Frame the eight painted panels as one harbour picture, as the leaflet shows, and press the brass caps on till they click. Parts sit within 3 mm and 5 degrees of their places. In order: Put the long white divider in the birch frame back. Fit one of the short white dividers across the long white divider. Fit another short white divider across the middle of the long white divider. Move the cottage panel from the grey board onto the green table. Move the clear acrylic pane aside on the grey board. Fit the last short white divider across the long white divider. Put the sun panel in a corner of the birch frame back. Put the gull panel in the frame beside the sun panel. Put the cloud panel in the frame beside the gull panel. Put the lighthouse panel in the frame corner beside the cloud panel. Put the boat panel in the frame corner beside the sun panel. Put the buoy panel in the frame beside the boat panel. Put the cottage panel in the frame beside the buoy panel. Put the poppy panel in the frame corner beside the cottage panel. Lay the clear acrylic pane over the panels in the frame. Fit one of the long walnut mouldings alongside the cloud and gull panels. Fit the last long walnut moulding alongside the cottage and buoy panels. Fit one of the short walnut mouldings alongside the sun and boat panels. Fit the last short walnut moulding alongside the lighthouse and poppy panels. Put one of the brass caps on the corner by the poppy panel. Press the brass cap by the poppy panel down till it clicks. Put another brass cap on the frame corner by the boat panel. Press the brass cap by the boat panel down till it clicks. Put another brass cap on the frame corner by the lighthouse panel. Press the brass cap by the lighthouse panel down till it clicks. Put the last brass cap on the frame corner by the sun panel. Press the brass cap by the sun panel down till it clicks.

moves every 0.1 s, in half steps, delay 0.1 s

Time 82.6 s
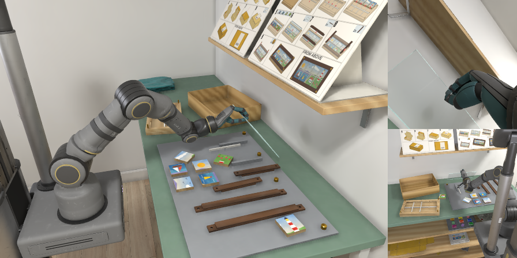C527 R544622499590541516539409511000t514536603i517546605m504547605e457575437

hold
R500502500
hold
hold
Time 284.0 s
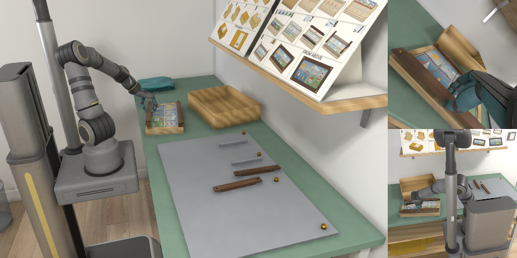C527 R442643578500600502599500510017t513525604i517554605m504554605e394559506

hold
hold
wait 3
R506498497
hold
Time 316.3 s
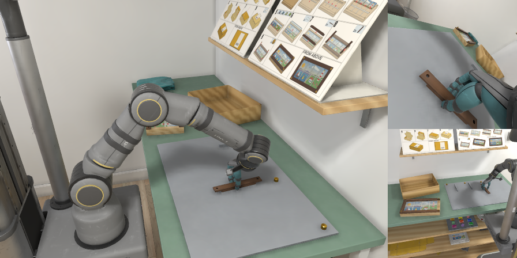C527 R529653443500600500471500596019t512522605i518554606m504554606e471569411

Rt502518495i499489497m500497499
Rt502518494i499488496m500496498
Rt502517495m500495498
Ri500487496
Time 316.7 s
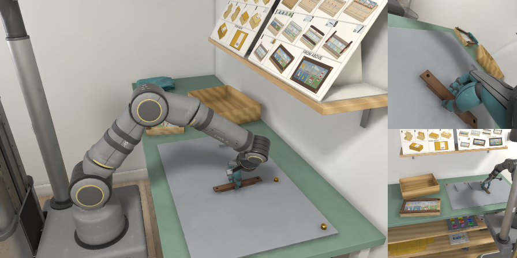C527 R529653443500600500471500596017t512524605i517553606m504555605e471569411

hold
hold
R502488498
R500472500
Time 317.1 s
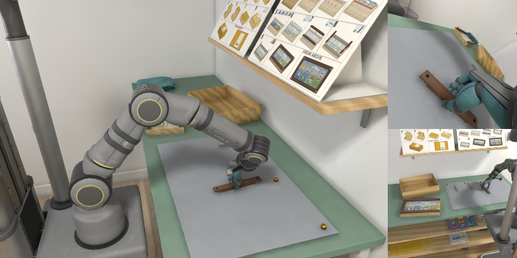C527 R529653443500600500471500596017t512524605i518553606m504554605e471569411

R498442502
R492420512
R471420542
R448434576500504500500
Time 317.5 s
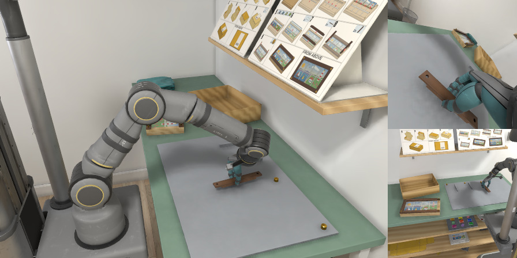C527 R529647444500600500471500596017t512524605i519553606m504555605e469567411

R422458613500506500500
R406478636500510500500
R396490650500510502500
R391496655500510502500
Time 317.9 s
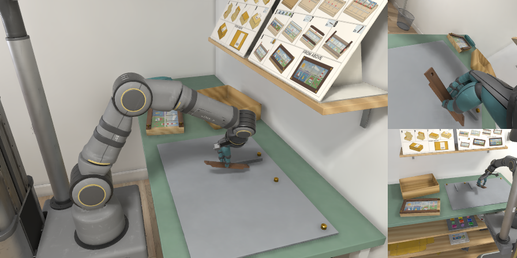C527 R520639457500600500473500596016t512525605i519553606m504553605e461561413

R389498657500510502500
R389498657502510500500
R390498659502510500500
R390498659502510500500
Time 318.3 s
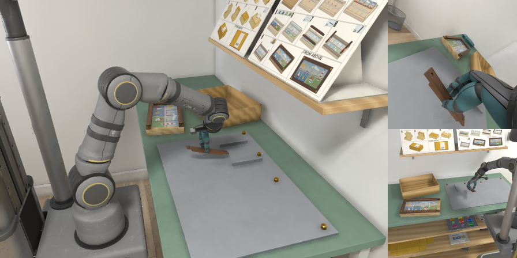C527 R504639481500600499478501598016t512525605i519553606m504553605e454559417

R390498659502510500500
R390498659502510500500e480516562
R390498659502510500500
R390498659502510500500
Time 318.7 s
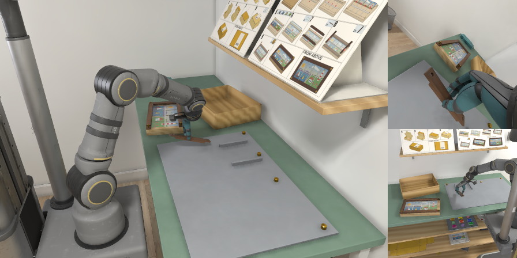C527 R488639505500600499484501599016t512525605i519553606m504553605e451560424

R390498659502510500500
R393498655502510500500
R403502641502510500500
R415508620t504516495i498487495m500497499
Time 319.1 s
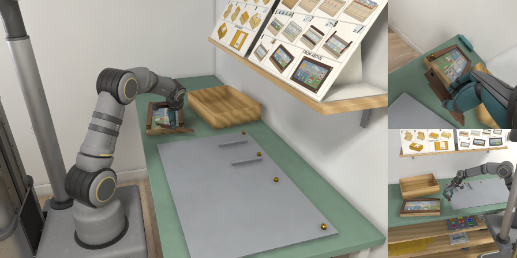C527 R472639529500600499489501599016t512525605i519553606m504553605e448565436

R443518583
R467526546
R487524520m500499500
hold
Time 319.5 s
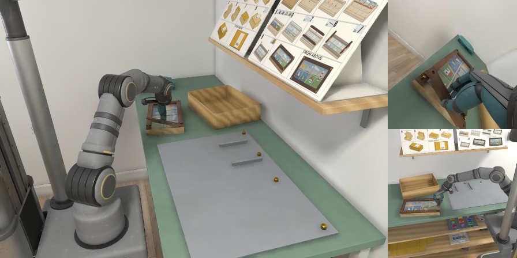C527 R462641544500600500492500600016t515524605i517554606m503551604e444572446

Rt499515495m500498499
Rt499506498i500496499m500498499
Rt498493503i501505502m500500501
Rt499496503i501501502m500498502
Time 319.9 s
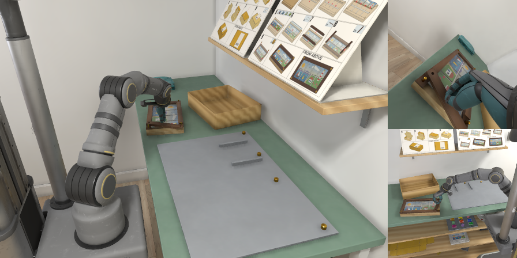C527 R461643545500600500492500600000t514536602i517544603m503550603e444573448

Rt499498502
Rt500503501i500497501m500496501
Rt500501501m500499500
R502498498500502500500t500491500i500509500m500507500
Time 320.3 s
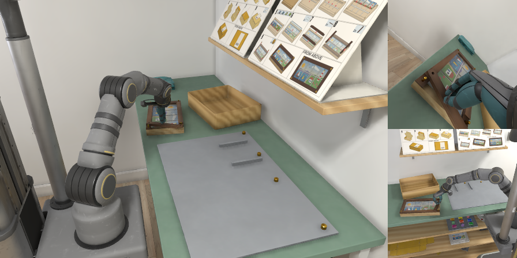C527 R461643545500600500492500600002t513533604i518546605m503548606e444573448

R500498500500504500500t500485500i500515500m500513500
R500498500500508502500t500486500i500515500m500513500
R500498502500512502500
R500498502500518502500
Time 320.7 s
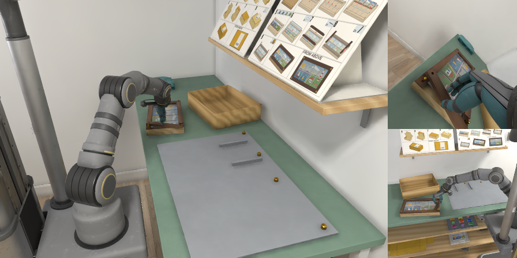C527 R461643546500600500493500600024t513521605i518558606m503558606e444573448

R502500502500524502500
R502500502501526504500
R500500502501528504500
R500498502501526504500
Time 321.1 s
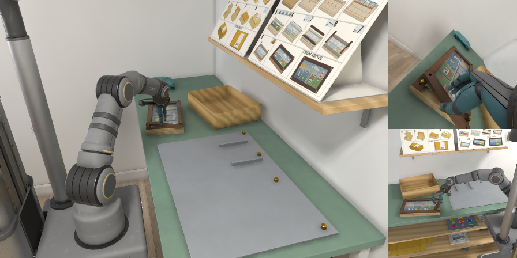C527 R461643546499600500504500600031t513518605i518561606m503562606e442572448

R500498502501524504500
R502498502500520502500
R502500500500516502500
R502500500
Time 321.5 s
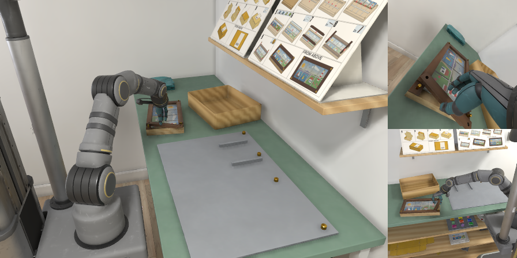C527 R461643547497600501516500599031t513518605i518561606m503562606e439572448

hold
hold
hold
R502506500
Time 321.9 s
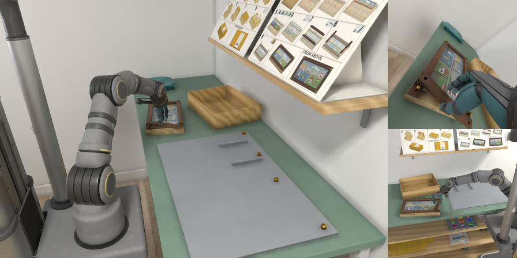C527 R461643547496600501521500598031t513518605i518561606m503562606e438572449

R502512500
R500520502
R500520502498502500500
R500516500
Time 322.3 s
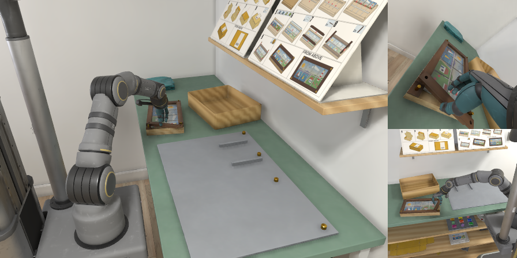C527 R461645547496600501521500598031t513518605i518561606m503562606e438573449

hold
R502504498500500500500
Rt500506500i500495500m500497500
Rt500508500i500493500m500494500
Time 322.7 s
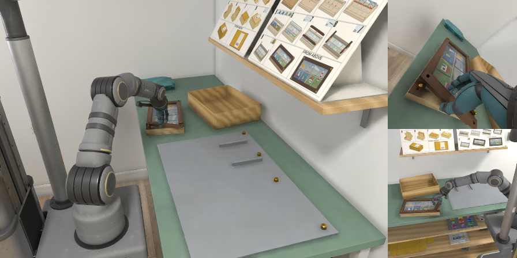C527 R461647547496600500521501598031t513518605i518561606m503562606e438574450

Ri500493500
Rt500507499i500493499m500494499
Rt500501499i500498499m500494499
Rm500497500
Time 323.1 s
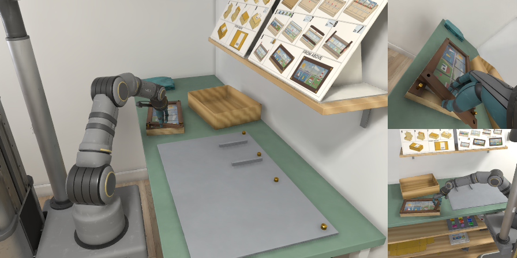C527 R461647547496600500521500598019t513524605i518555606m503555605e438574450

Rt500509498i500494499m500499500
Rt501516496i500491498m500499499
Rt501519495i499488497m500496498
Ri499488496
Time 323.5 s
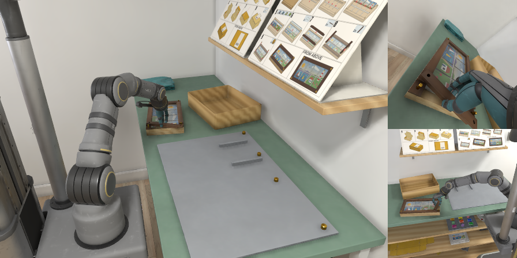C527 R461647547496600500521500598018t513525605i518554606m503555606e438574450

Rt502516495
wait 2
R502486500
R502472500500498500500
R501454496500488500500
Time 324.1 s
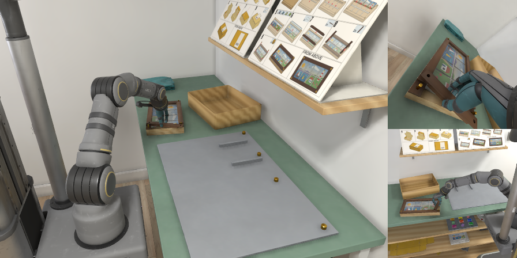C527 R461646547496600500521501598017t513525605i518554606m503555605e438573450

R501448494502476498500
R500458490501460496500
R500478488501448494500
R500504488499456494500
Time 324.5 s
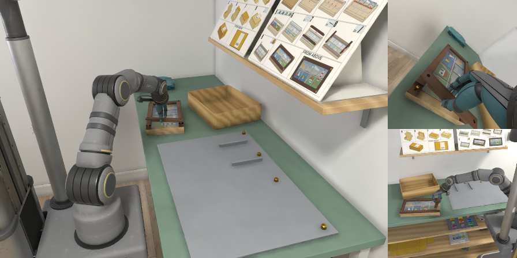C527 R461640546498600500509500600017t513525605i518554606m503555605e440572448

R501520492
R501522496
hold
R500506498
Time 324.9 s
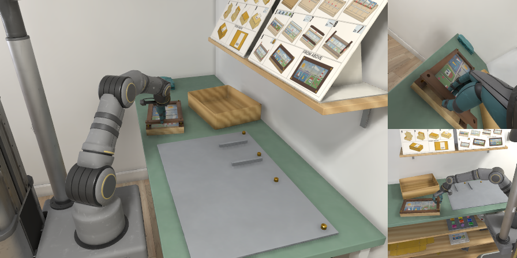C527 R461642545500600499493501600017t513525605i518554606m503555605e444572447

hold
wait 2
R502500498
R502502498502500502500
R500506498
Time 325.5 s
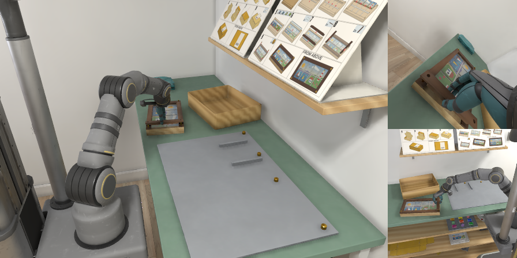C527 R461643545500600499493500600017t513525605i518554606m503555605e444573447

R500510498
R502512498
R502512498
R502508498
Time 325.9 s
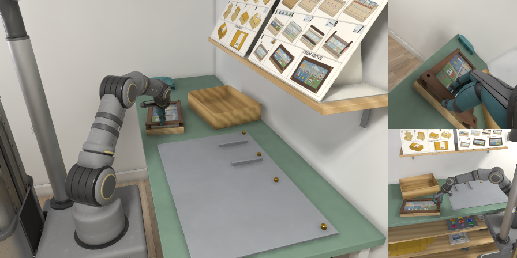C527 R461644545499600500493500600017t513525605i518554606m503555605e445573447

hold
hold
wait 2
R500500498
R500504498502498498500
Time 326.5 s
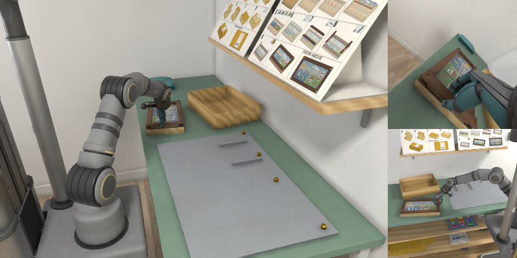C527 R461645545499600500493500600017t513525605i518554606m503555605e445573448

R501506496
R501510496
R501510496
R502510498
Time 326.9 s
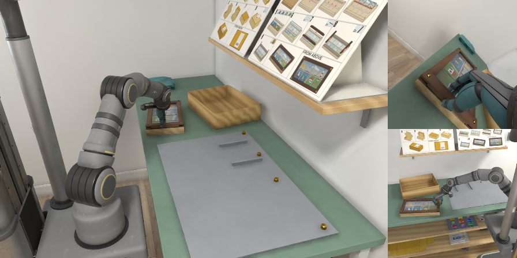C527 R461646545500600501492499600017t513525605i518554606m503555605e445573447

R502508498
hold
hold
hold
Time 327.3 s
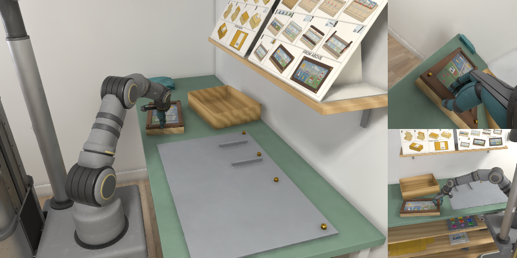C527 R461647545500600501492499600017t513525605i518554606m503555605e445573448

hold
Rt501508498i500494498m500497499
R500500498t499500500i500499500m500499500
Rt500499500i500501500m500501500
Rt500498500i500501500m500502500
Rt500498500i500502500m500502500
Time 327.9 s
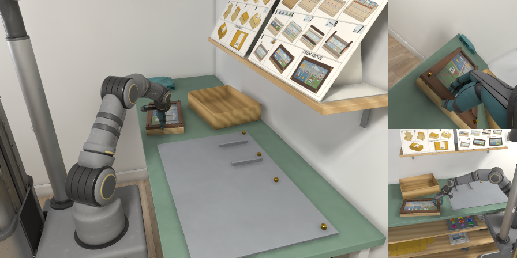C527 R461648545500600501492499600020t512524605i518556606m503556606e445573448

Rt500497500i500502500m500503500
R502498498t500495500i500505500m500504500
Ri500503500m500502500
Ri500502499
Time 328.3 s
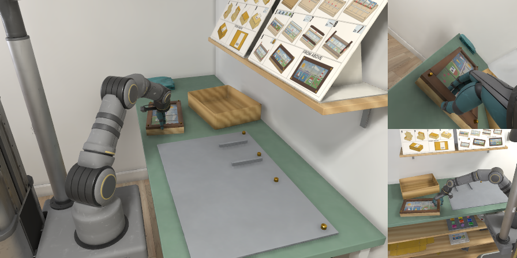C527 R461648545500600501492499600028t512520605i518560606m503560606e445573448

Ri500500499
Rt501500500
hold
R502494500
R502486500
R502474500
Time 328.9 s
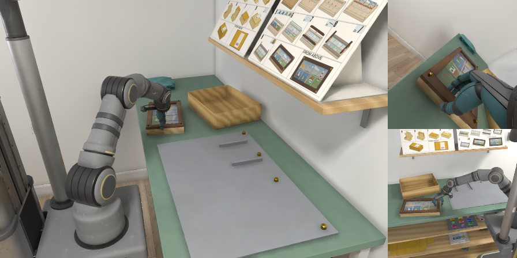C527 R461647545500600501492499600030t513518605i518560605m503560606e445573448

R500456498
R500450498
R500452498
R502466498
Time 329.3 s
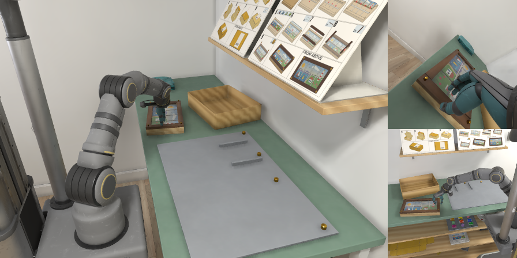C527 R461642545500600501492499600030t513518605i518560605m503560606e445572447

R502478498
hold
hold
hold
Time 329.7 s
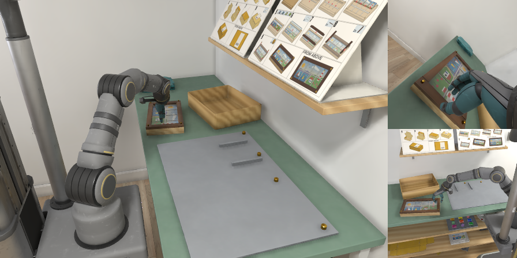C527 R461639545500600501492499600030t513518605i518560605m503560606e444571446

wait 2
Rt500497500i500504501m501496498
Rt499489501i498513502m501485488
Rt499479500i496522500m501477473
Rt500476498i495522497m501482465
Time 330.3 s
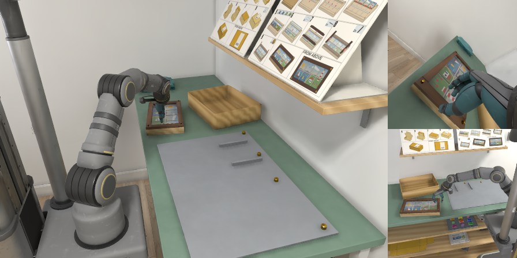C527 R461638545500600501492499600035t512512606i517570607m504549598e444571446

Rt501482498i497515497m501493474
Rt501490498m501500485
Rm501500493
hold
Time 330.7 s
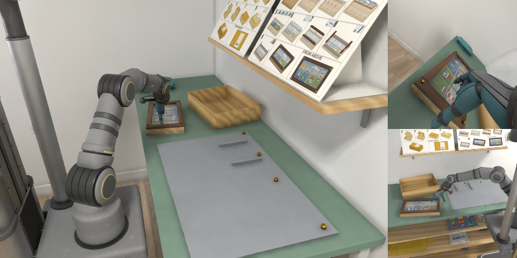C527 R461638545500600501492499600060t513490604i513589604m505537565e444571446

R504500497t500502501i500498501m500499498
R510500490500504500500t500508501i500492501
R523500480500506500500t500511501i500489501
R546498460500512500500t500511500i500488500
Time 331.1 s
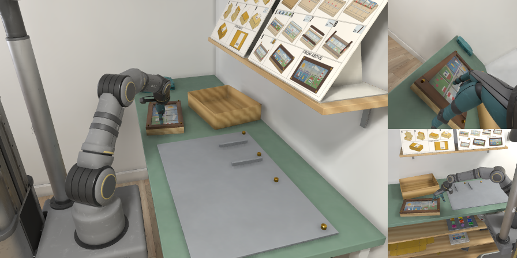C527 R461639544500600501493499600053t513494604i513583605m505536562e444571446

R570498437500516500500t500509500i500488500
R596498412500524502500t500505499i500487500
R620500394500528502500t500504498i500487500
R633500379500532502500t500509499i500488500e516466438
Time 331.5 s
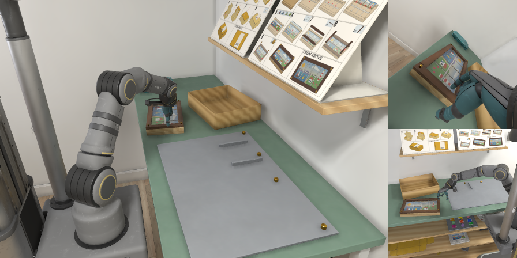C527 R471639535500600501501499600034t513505605i513567605m505536562e446567441

R641500374498534500500t500510500i500495500
R642500370498534500500t499511500i499496500
R644498370498536500500t499500500i500498500
R644500370498536500500t500504499i500492498m500500499
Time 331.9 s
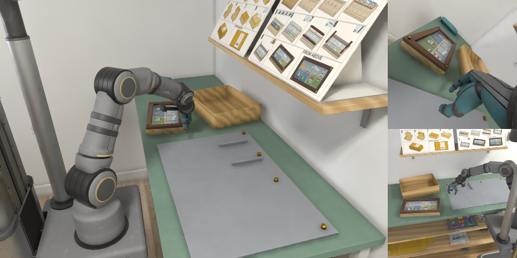C527 R491639517500600501519499598019t513516605i513559605m505536562e448563431

R644500370500536500500t500503500i500499500m500501500
R644500370500534500500t500505500
R644500370500534500500t500504501m500500501
R644500370498534500500t500504499i500496499m500499500
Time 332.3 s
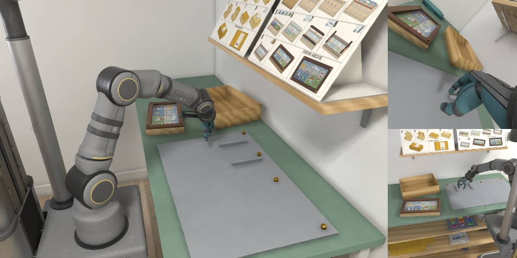C527 R512639498500600501536499593015t513519604i513557605m505537562e451561425

R644500370498536500500t500502500i500501500m500500501
R644500370498536500500
R644498370500536500500
R644500370500534500500
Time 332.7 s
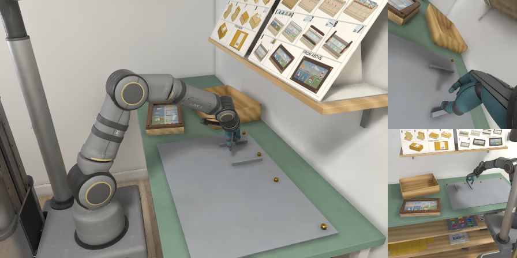C527 R533639478500600500552500585013t513521604i513557605m505537563e457562421

R642500370500534498500m500500499
R635502377500532498500
R623506387500530498500e560542496
R592528413500524500500e555542499
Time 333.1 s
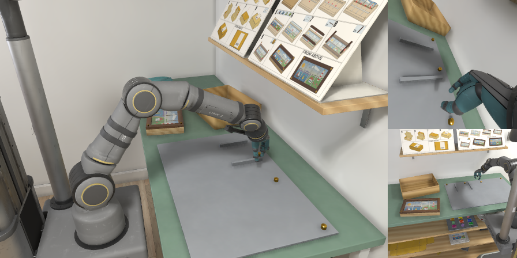C527 R554639459500600500566500575013t513521604i513558605m505537562e466566419

R563548440500516500500e545536500
R533558468e532528498
R516552485
R505536495
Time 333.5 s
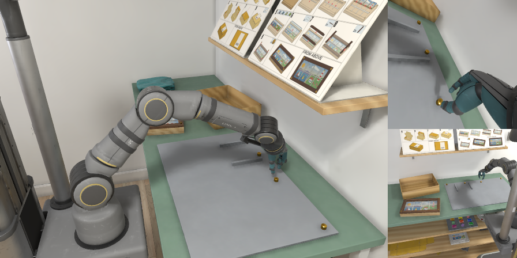C527 R564645450499600501572500569013t513521604i513558605m505537562e474572419

hold
hold
hold
hold
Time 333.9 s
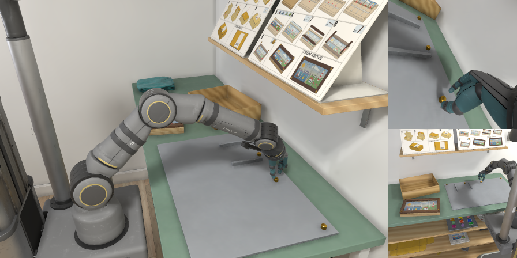C527 R564649450500600501572500569013t513521604i513558605m505537562e475574418

hold
R500510498498500500500
R500518498498502500500
R500528498
R502530498
hold
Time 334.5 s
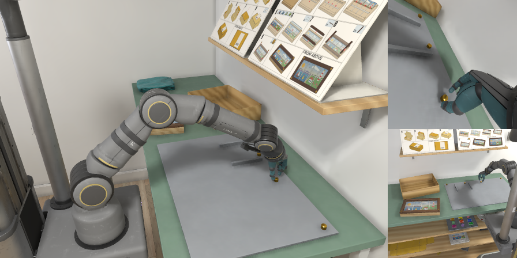C527 R564651450500600500573500569013t513521604i513558605m505537562e476574419

R500514498
R500506500
Rt500503500i500498500
Rt500505500i500496500
